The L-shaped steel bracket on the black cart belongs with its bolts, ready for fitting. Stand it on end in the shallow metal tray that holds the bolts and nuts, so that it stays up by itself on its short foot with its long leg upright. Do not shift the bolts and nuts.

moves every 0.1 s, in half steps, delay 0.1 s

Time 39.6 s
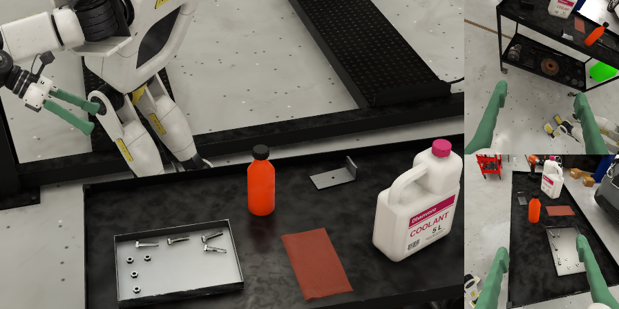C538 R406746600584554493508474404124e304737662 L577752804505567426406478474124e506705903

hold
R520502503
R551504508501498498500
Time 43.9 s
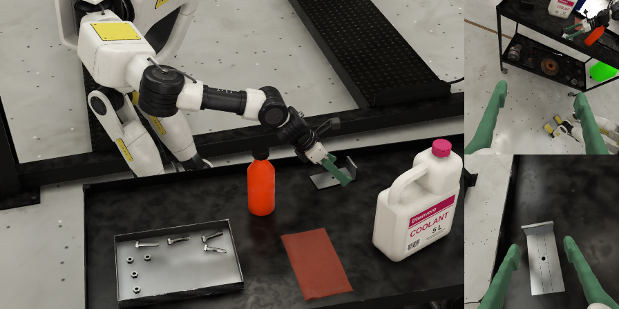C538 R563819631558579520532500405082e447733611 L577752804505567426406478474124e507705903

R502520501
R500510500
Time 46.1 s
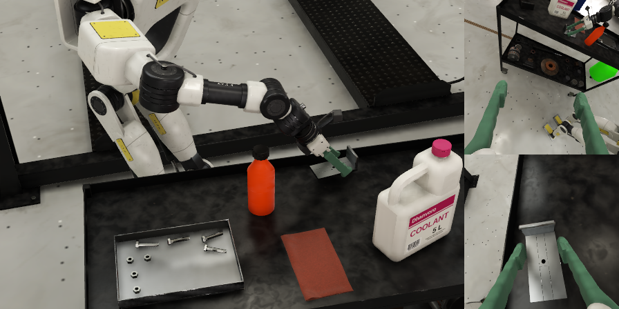C538 R564813632558579520532500405059e447731611 L577752804505567426406478474124e506705903

R482474444484490511500
R470464420478484516500
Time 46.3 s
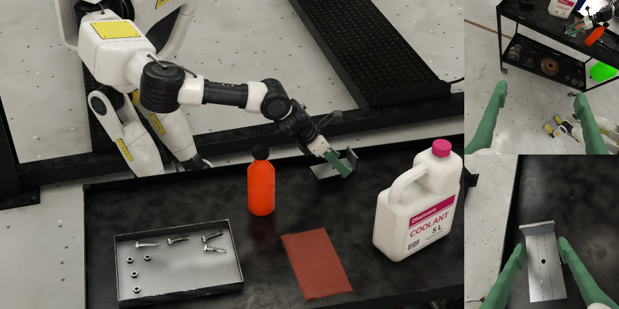C538 R564813630557580519533499406059e448729611 L577752804505567426406478474124e506705903

R458468409473482520500
R450468403473482520500e510440510
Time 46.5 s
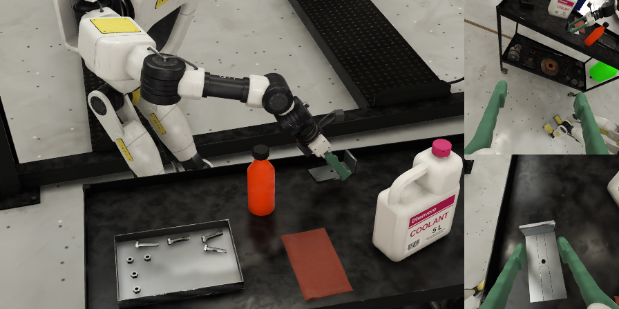C538 R561809622551585516539494408059e449724612 L577752804505567426406478474124e506705903

R441472404473482520500e504444508
R433476406473482520500e501448506
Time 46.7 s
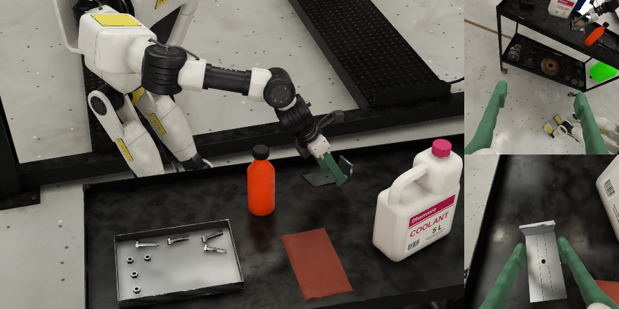C538 R556806612544589511546488412059e450718613 L577752804505567426406478474124e506705903

R429480408473482520500
R428482409473484520500
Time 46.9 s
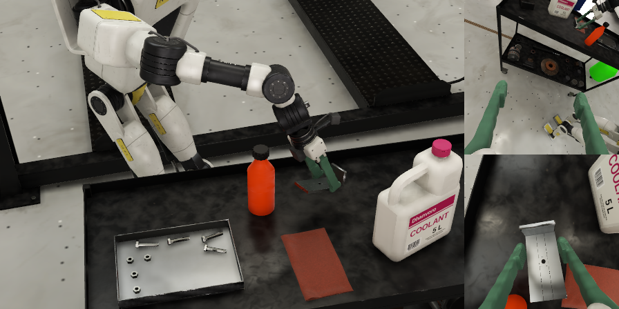C538 R551804604539592506551484416059e449712613 L577752804505567426406478474124e506705903

R424484411474484518500
R422484414476484519500
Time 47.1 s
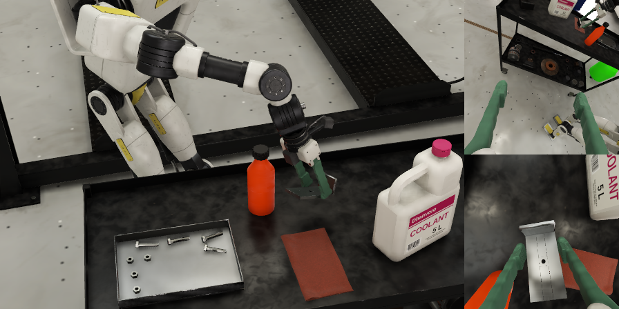C538 R541802592530595498559479422059e448708613 L577752804505567426406478474124e506705903

R419486415476484519500e480484490
R419488418474482518500
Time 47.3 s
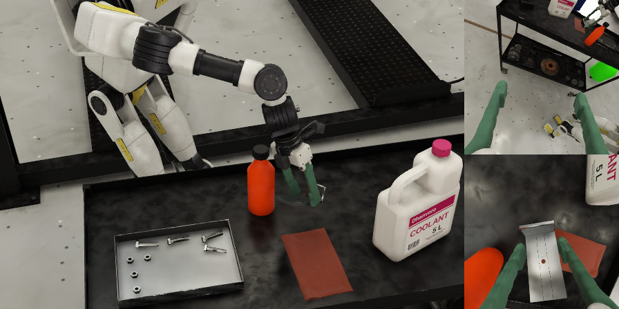C538 R535801585526596493564477427059e446705613 L577752804505567426406478474124e506705903

R415490420474482518500
R413490423476484519500e467492481
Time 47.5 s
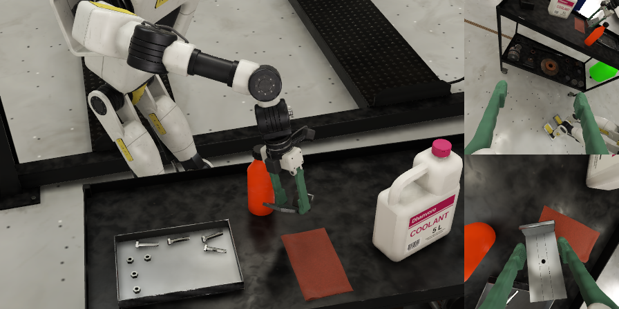C538 R524800574519597483572475435059e443704611 L577752804505567426406478474124e506705903

R412490427476484519500e458496479
R410494431476484519500e455492479
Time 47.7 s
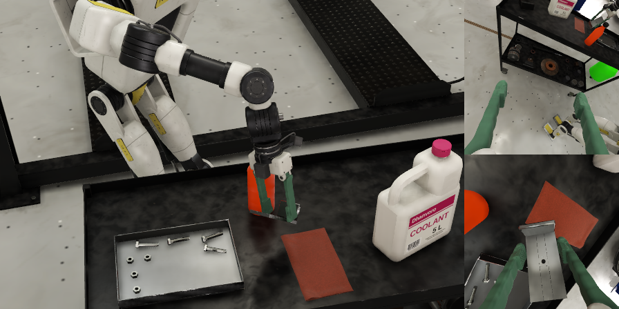C538 R515799565513596476577475442059e439703609 L577752804505567426406478474124e506705903

R406494433473482520500
R401498442473482520500e440500473
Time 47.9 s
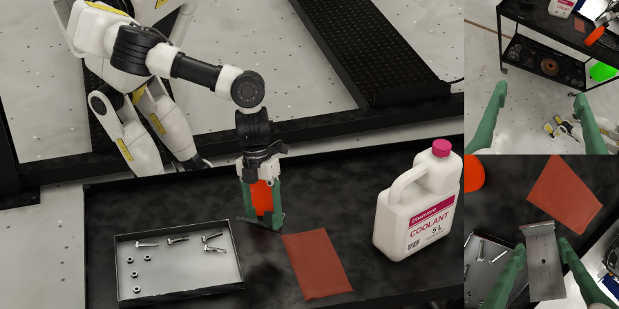C538 R506799557509594468583475449059e434702607 L577752804505567426406478474124e506705903

R398500449473482520500
R397506458473482520500
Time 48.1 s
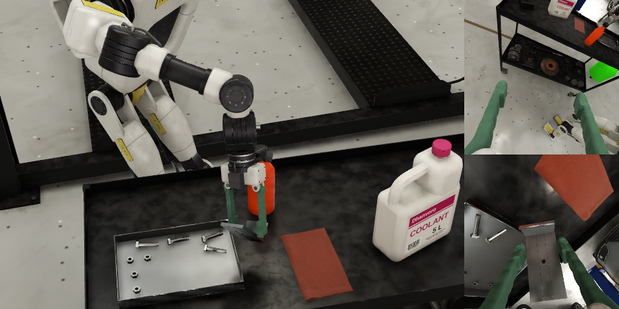C538 R495799551504591459588477458059e427702604 L577752804505567426406478474124e506705903

R395510467475482521500e427508478
R397514478475482521500e424520478
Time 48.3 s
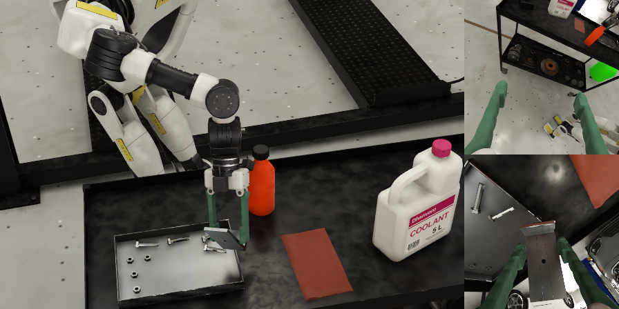C538 R484800546501586450592479466059e419702602 L577752804505566425406478474124e506705903

R400518488473482520500
R408522497473482520500
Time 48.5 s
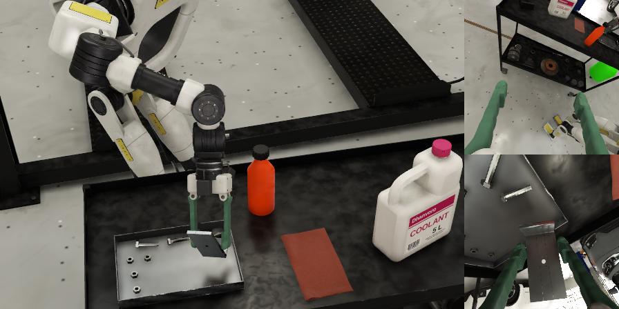C538 R475801544499583444595483473059e411704599 L577752804505567426406478474124e506705903

R419524502475480521500e448534489 Le499500502
R441524506473480520500e472538491
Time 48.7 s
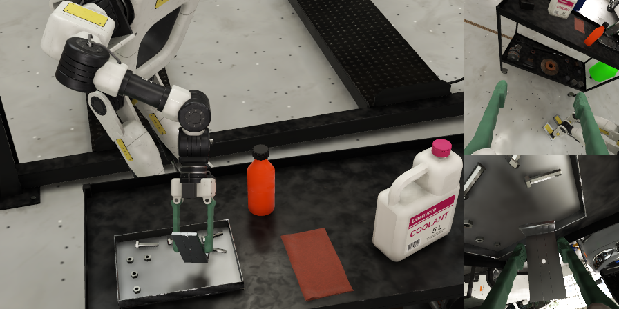C538 R462804542497574433598489483059e404706598 L577752804505567426406478474124e506705903

R460526507474484518500e498530496 Le501502498
R479530505483490512500e511530498
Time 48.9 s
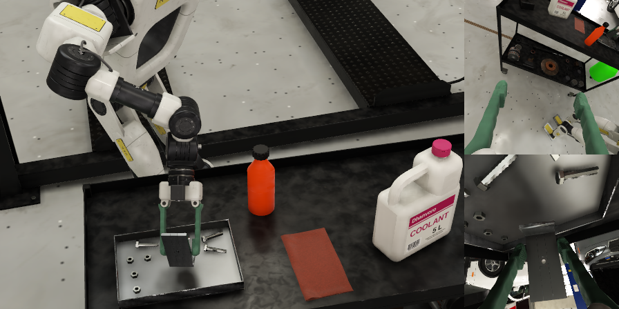C538 R456806543497569428599494490059e400710597 L577752804505566426406478474124e506705903

R500530500e506528499
R496544502e507532498
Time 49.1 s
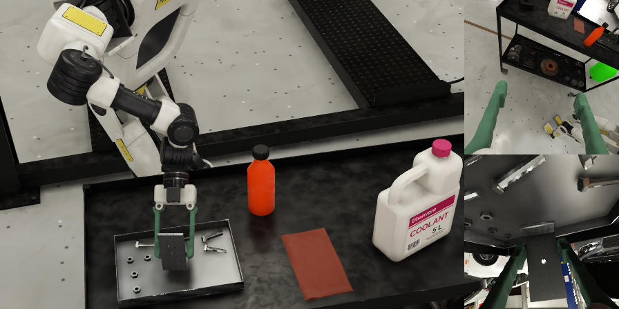C538 R453809543498561421600499496059e400713596 L577751804506566425406479474124e506705903

R500522500e503516500
Re502506501
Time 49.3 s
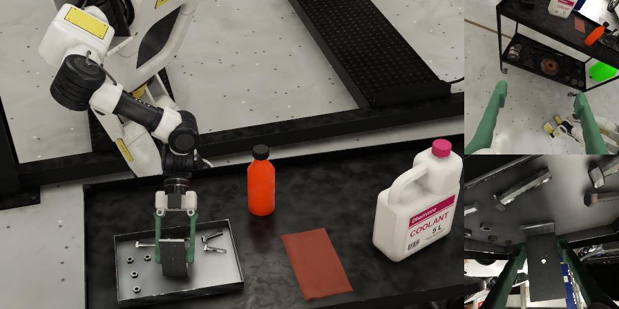C538 R452815543497561421600500496059e401717596 L577753804505567426406478474124e507705903

hold
R499504502
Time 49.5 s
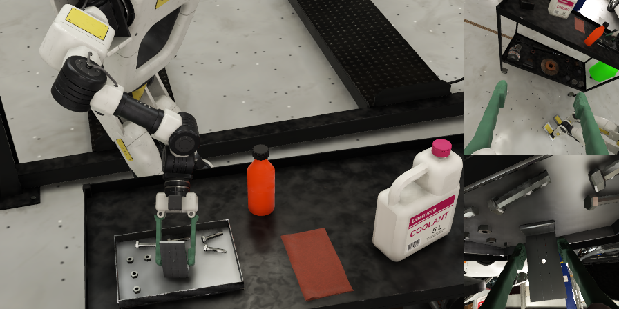C538 R453815543497561421600500496059e401717596 L577752804505567426406478474124e507705903

hold
R500506500502500501540
R500506500502500501540
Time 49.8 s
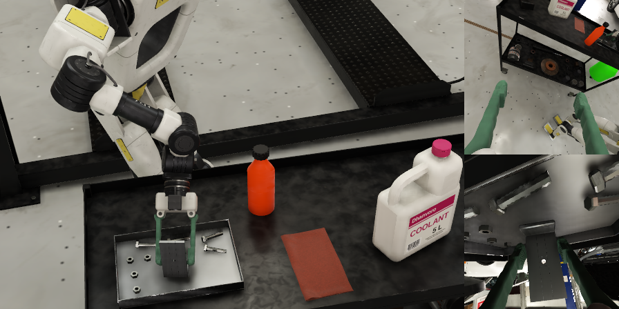C538 R453815543497561421600500496059e401717596 L577752804505567426406478474124e506705903

R500506500500500500540
R501502498500500500537
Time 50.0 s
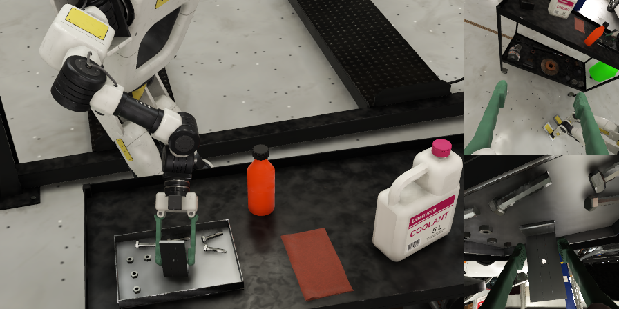C538 R453815544497561421600500496063e402718596 L577752804505567426406478474124e506705903

R500500500
hold
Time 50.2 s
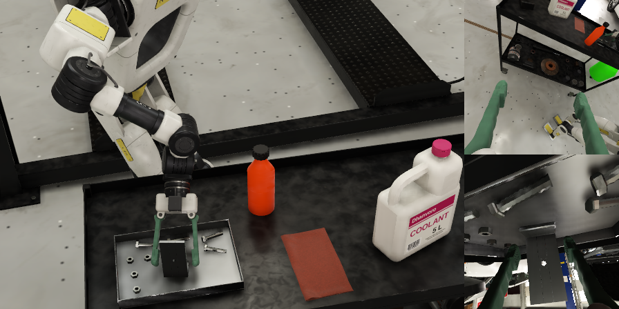C538 R453816543497561421600500496089e402718596 L577752804505567426406478474124e506705903

R499496504
R499484514
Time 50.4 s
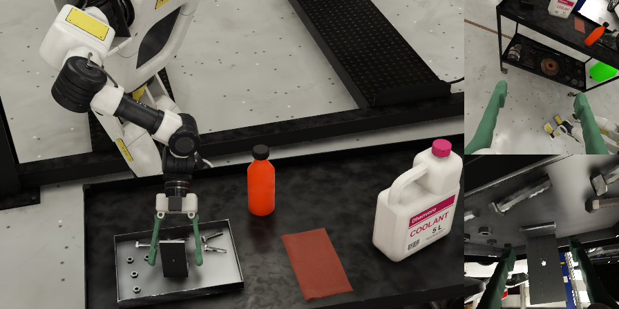C538 R453816543497561421600500496100e402718596 L577752804505567426406478474124e506705903

R501468528
R502448541
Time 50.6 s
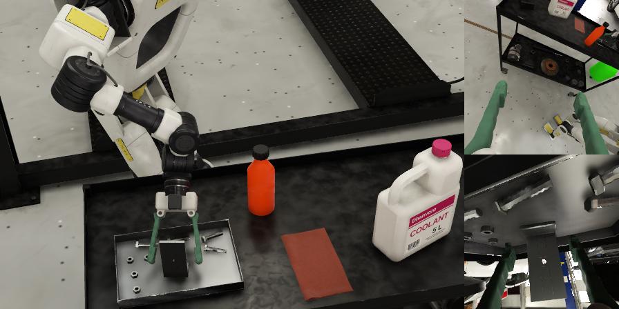C538 R453814545497561421600500497100e401717596 L577752804505567426406478474124e506705903

R504434548e520456507
R503432547500502500500e535428513
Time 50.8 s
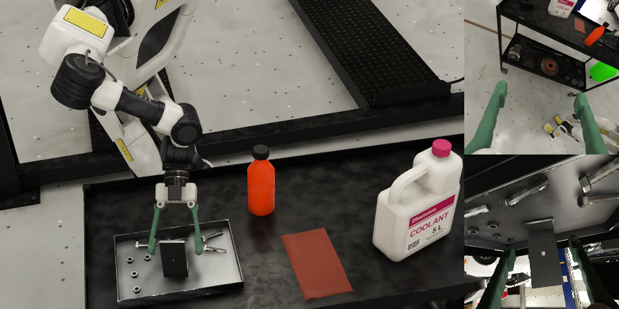C538 R453809549498562421600500497100e401715596 L577752804505567426406478474124e506705903

R502434541e546412522
R501442533e538414526
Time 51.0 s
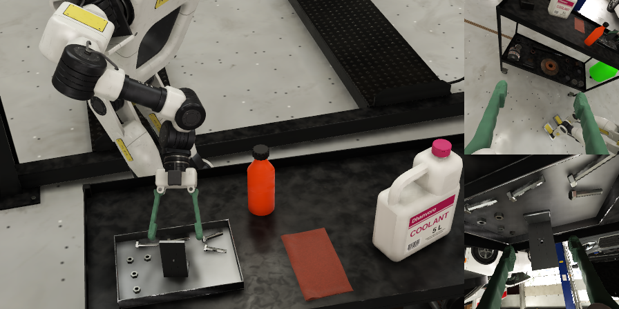C538 R453802554498562421600499497100e404708598 L576752804505567426406478474124e506705903

R499452524e526436522
R500468513502502501500e510464513
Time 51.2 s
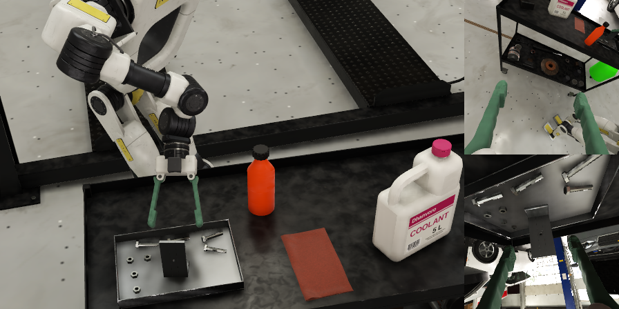C538 R453795558498561421600499497100e408699600 L577752804505567426406478474124e507705903

Re504488505
hold
